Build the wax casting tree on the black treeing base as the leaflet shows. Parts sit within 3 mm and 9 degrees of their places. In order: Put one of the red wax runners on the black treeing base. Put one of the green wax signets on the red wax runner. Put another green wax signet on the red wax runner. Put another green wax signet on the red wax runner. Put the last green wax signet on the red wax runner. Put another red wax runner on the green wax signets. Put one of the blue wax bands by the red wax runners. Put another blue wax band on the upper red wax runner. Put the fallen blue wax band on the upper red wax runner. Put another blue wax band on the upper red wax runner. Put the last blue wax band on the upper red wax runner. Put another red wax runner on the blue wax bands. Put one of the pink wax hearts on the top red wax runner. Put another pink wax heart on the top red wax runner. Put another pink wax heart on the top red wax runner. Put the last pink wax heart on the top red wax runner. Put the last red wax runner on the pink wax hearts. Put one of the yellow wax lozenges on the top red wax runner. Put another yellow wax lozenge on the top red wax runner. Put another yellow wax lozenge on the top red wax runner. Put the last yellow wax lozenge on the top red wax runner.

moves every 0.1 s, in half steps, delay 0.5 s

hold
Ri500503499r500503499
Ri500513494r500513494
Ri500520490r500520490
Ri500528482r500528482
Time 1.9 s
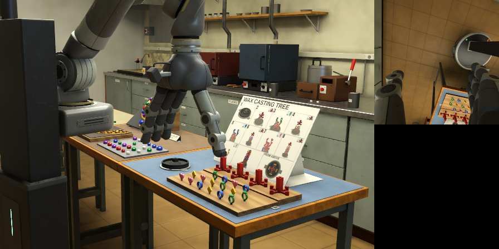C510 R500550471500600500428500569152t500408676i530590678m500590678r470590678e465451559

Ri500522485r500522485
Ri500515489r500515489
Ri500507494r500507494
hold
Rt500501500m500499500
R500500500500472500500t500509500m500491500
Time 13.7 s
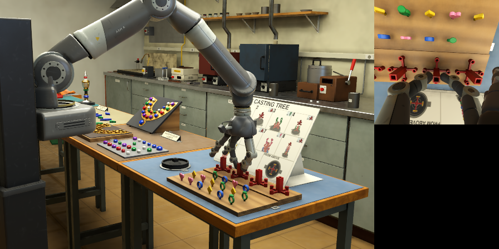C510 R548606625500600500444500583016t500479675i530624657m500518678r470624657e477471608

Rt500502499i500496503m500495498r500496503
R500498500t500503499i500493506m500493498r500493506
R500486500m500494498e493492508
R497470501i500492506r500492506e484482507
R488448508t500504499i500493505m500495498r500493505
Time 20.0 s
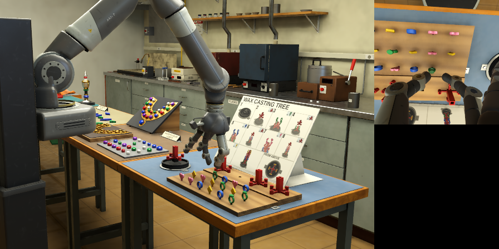C510 R525605620499600502445498583027t500474676i530624657m500524678r470625657e466457605

hold
hold
R499512502
R500524500
R502530501
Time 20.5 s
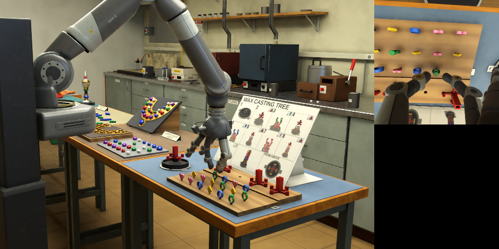C510 R526606620499600501445499583027t500474676i530624657m500524678r470625657e467458605

R502526501
R500518500
R500510500
R500504500
hold
hold
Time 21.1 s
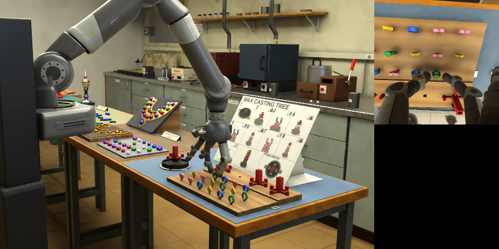C510 R526611620499600501445498583027t500474676i530624657m500524678r470625657e470462606

Rt500505500m500495500
hold
Rt500505500m500495500
Rt500501499m500497499r500499501
R500492500i500496503r500496503
R500478500t500502499i500495504m500495498r500495505
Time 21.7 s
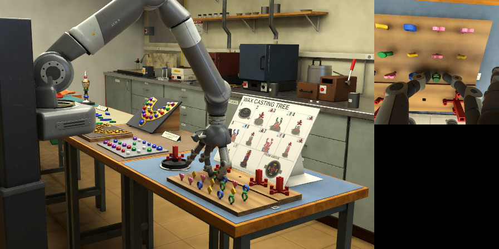C510 R526613620499600501445499583026t500475676i530624657m500524678r470625657e471463606

R489462511i500494505m500496499r500494505
R473450530t500503500i500495504r500495504e458464518
R454450551
R438458568
R429468575
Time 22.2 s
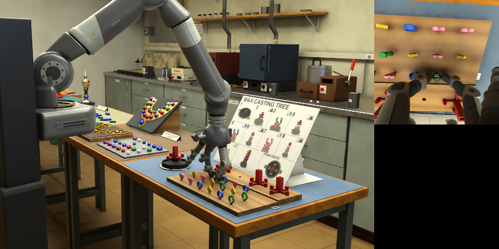C510 R526612620499600501445499583020t500477676i530622659m500520678r470622659e470461605

R428474579
R427478581
R425482580
R426484583
R424490582
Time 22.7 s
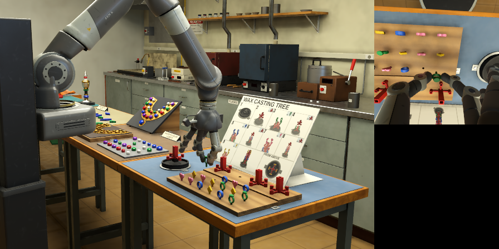C510 R514600632500600502445499583020t500477676i530616664m500520678r470617664e457451612

R431500576e462498541
R440516564
R457528548
R480532524
R493524506
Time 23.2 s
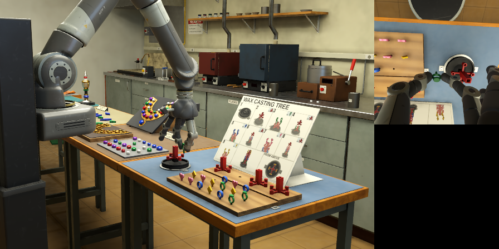C510 R494594655500600501445499583020t500477676i530616664m500520678r470616664e443446621

R498510499
R500502500
hold
hold
R501504498504498501500
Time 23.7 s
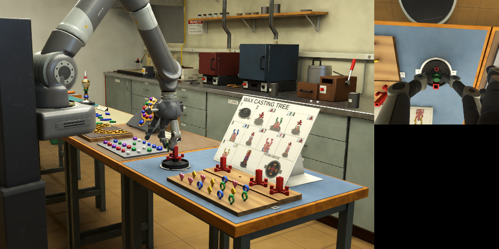C510 R482600667499600501445499583020t500477676i530616664m500520678r470616664e441450630

R501506496508498501500
R501510496
R500510500502500501500
R500512500
R501512498
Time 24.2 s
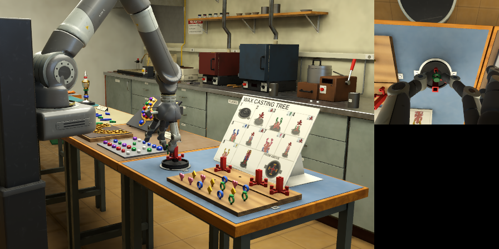C510 R482601668499600502444498583020t500477676i530616664m500520678r470616664e442450629

R501508498
R500506500
hold
hold
hold
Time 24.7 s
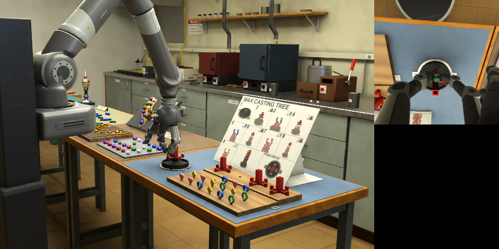C510 R482604667498600505444495583020t500477676i530616664m500520678r470616664e445451628

Rm500497499r500499501
R500498500t500501500m500499500r500499500
Rt500499500m500501500r500500499
R500496500t500498500m500502500r500501499
R500494500t500496500m500503500
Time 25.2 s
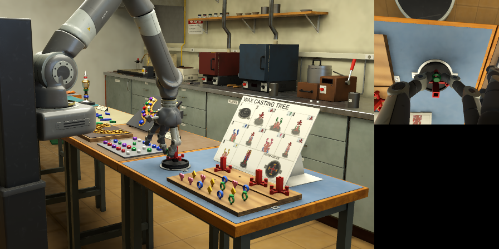C510 R482605667499600505444495583020t500477676i530616664m500520678r470616664e445452629

R500490500m500503500
R501480498i500502498r500502499
R504470495i500505496r500505497
R514462475i500507495r500506496
R529458454i500506495r500504496
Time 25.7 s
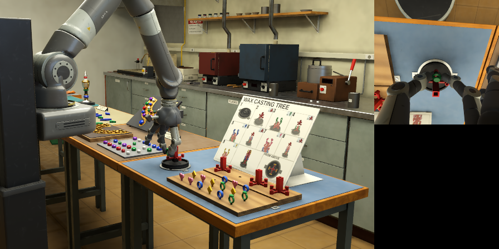C510 R482604667499600505444495583024t500476676i530616664m500522678r470617663e445451628

R543468429r500503497
R554486414497500501500
R558502409i500501499
R558510409498500499500i500501499e530506469
R558512409
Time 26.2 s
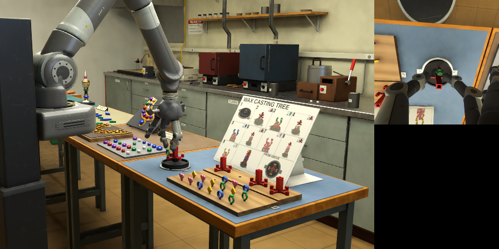C510 R486596662499600505444495583028t500473676i530623659m500525679r470622659e442446622

R557514411498500499500t500501500
R558514409
R556514408498502499500
R556512408
R556514408496500499500
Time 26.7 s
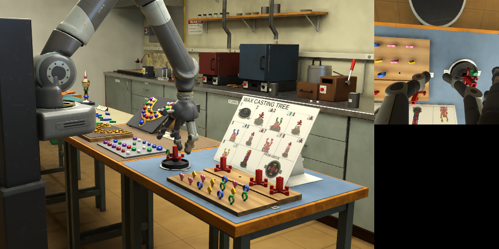C510 R501595637499600504444496583028t500473676i530624657m500525679r470624657e450446611

R558516409
R554518412
R550518419
R543518431e529524475
R530518452e522520487
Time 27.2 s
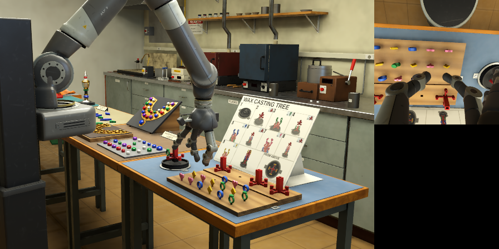C510 R517599612499600502444497583027t500474676i530624657m500525679r470624657e460450599

R519516475e516516491
R507510488e509508495
Re500502500
hold
hold
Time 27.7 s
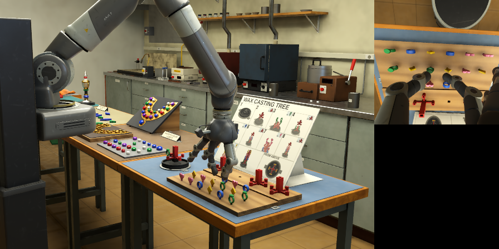C510 R529605591499600502444498583027t500474676i530624657m500525679r470624657e469457590

hold
hold
R501512498498500499500
R501524498
R500530500
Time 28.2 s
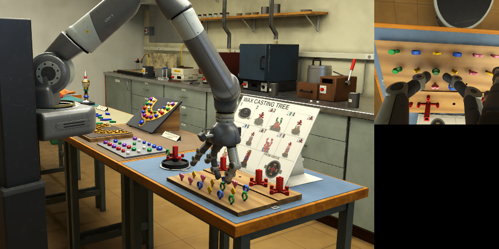C510 R530606590499600502444498583027t500474676i530624657m500525679r470624657e470458589

R500526500
R500518500
R500512500
hold
hold
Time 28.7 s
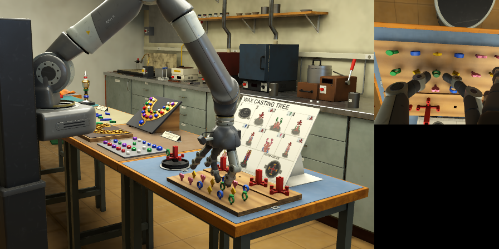C510 R530610590499600501444499583027t500474676i530624657m500525679r470624657e473461590

hold
R500500500
Rt500506500m500494500
hold
Rm500494500
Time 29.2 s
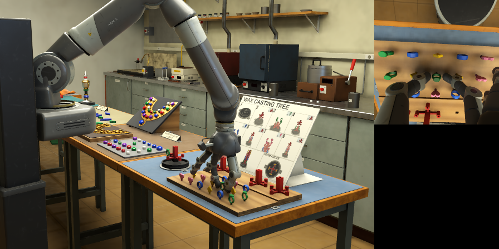C510 R530613590499600501444499583027t500474676i530624657m500525679r470624657e474462590

Rt500502499i500498502m500496498r500498502
R500492500i500496503r500495504
R500480500i500495504r500494505
R496464509t500502499i500495504r500494505
R490450524
R482448546i500497503r500497502
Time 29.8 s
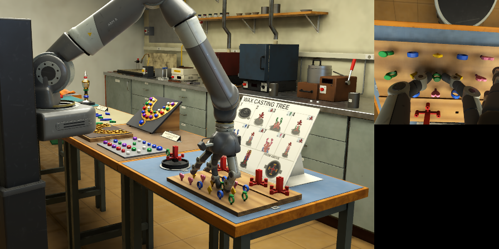C510 R530613590500600501444499583020t500478677i530624657m500521679r470624657e474462590

R472456571
R465470589i500497502r500499501
R464480596
R462488597
R462492597
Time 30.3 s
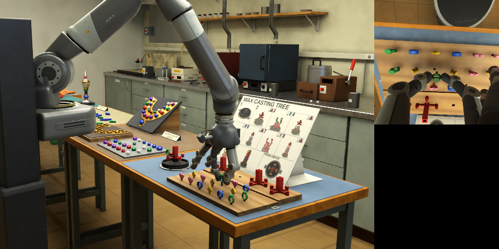C510 R529604594500600501444499583020t500477676i530618662m500520678r470617663e467455592

R463494597
R463494597
R462494595e474498550
R462494595
R462494597
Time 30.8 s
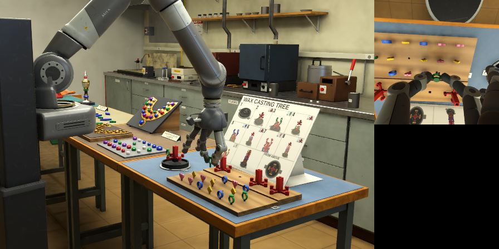C510 R519597619500600501444499583020t500477676i530615664m500520678r470616664e459451605

R462496597
R463498597
R463500597
R466506590
R470516576m500498500
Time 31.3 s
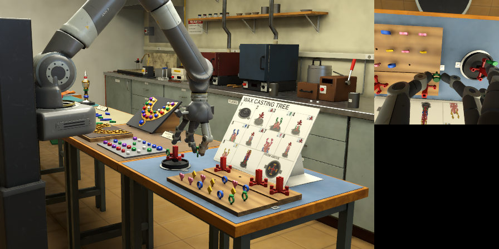C510 R508596648500600500444499583020t500477676i530615664m500520678r470616664e452450618

R479522554
R489524528
R496520509
hold
hold
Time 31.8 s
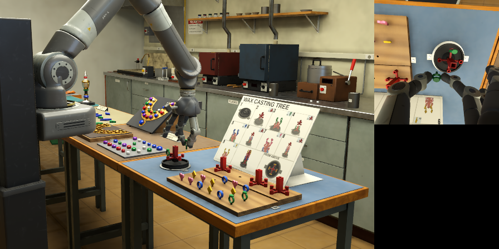C510 R498597673499600500444499583020t500477676i530615664m500520678r470616664e447454631

hold
hold
R501502498504500501500
R501506496506500500500
R503508497
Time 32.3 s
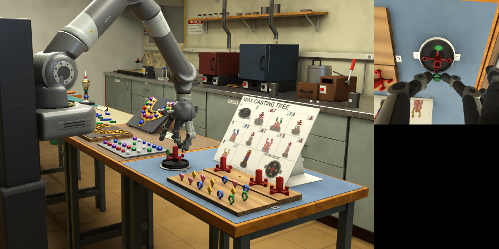C510 R497601677499600501444499583020t500478676i530615664m500521678r470616664e448457634

R500510500502500501500
R498512499
R500512500
R500510500
R500506500
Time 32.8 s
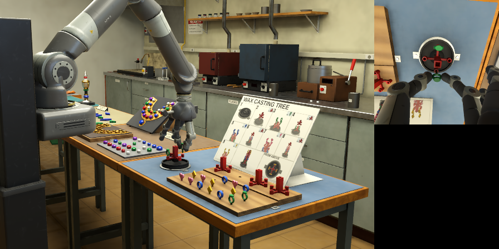C510 R497602676499600503444497583020t500478676i530615664m500521678r470616664e449457632

hold
hold
hold
R500502500
hold
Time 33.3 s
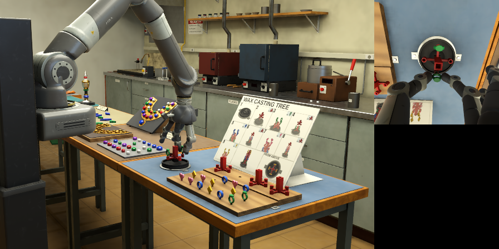C510 R497605677499600504444496583020t500478676i530615664m500521678r470616664e451459633

R500500500m500498499
R500498500t500501500m500499500
Rt500499500m500501500
R500496500t500498500m500502500
Rt500496500m500503500
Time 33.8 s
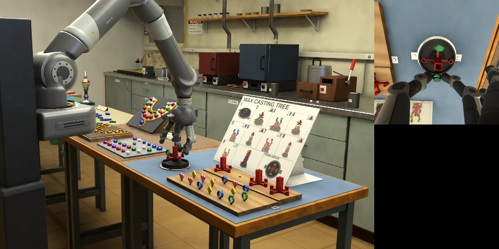C510 R497605676499600504444496583020t500478676i530615664m500521678r470616664e451459633

R500494500m500503500
R500490500i500503498m500502500r500503497
R501480498i500506495r500506495e487490499
R502470494i500507495r500507494
R510458474i500506495m500499500r500506495
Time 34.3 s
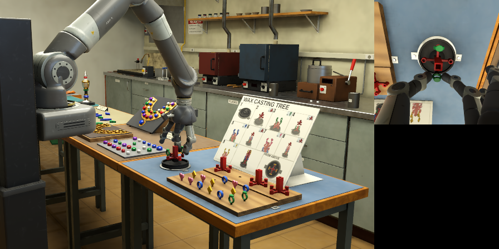C510 R497604676499600504444496583023t500476676i530615664m500522678r470616664e451458633

R522454444i500504497
R536466420i500502498r500502498
R542486405497500501500
R546500400r500501499
R547508398
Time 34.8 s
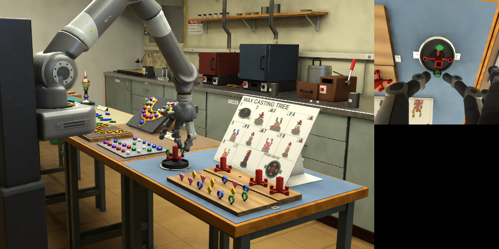C510 R497599675499600504444496583028t500474676i530621659m500525679r470622660e448454630

R545510397i500501500
R545512397
R544512399
R544510399498500499500e526506463
R545510397
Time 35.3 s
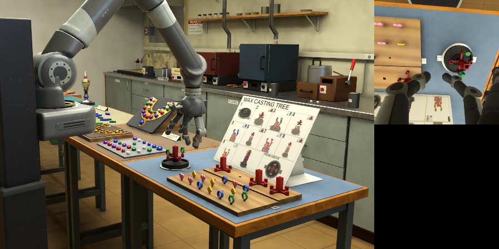C510 R509594649499600503444497583027t500474676i530624657m500524678r470624657e453450616

R544510399
R545510397498502499500
R547510398
R546512400
R545512397
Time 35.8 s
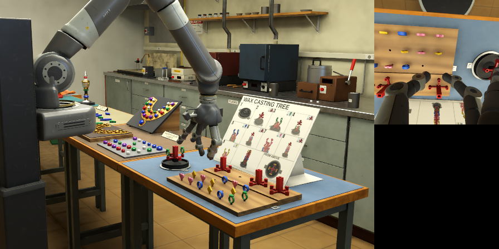C510 R520597623499600503444497583027t500474676i530625657m500524678r470625657e461452604

R545512397
R544514401
R540514410499500497500e526528463
R535516422
R524518445498500499500
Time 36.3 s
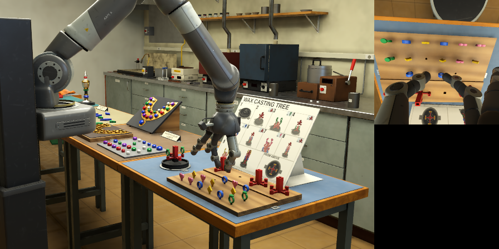C510 R533600595499600502444498583027t500474676i530625657m500524678r470625657e469457589

R513516467
R508508486
hold
hold
R499514502
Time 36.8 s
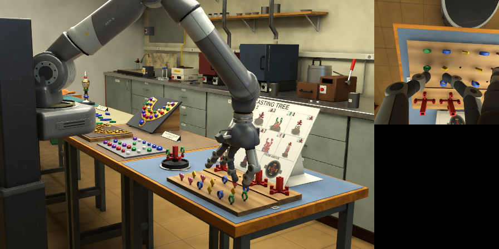C510 R544604571499600502444498583027t500474676i530625657m500524678r470625657e476465578

R500526500
R500530500
R500524500
R499518502
R502510501
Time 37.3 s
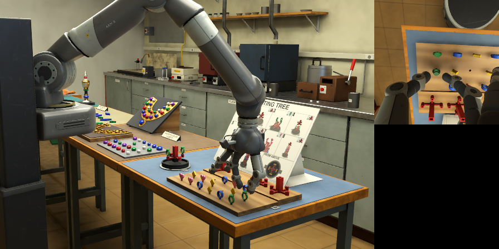C510 R545606568499600501444499583027t500474676i530625657m500524678r470625657e478466577

R500504500
hold
hold
R500500500
Rt500505500m500495500
